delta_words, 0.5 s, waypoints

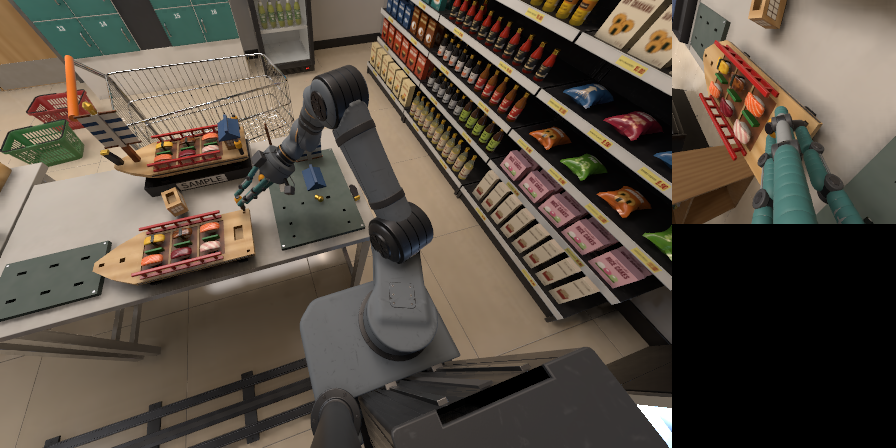R -302 618 480, -74 61 -28, -10 30 95, 27. Base. Camera 727, 0 85 53, 100 0 0

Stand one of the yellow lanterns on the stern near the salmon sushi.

R left 2 down 9 near 3 tipaway 0 close 27 B500500500
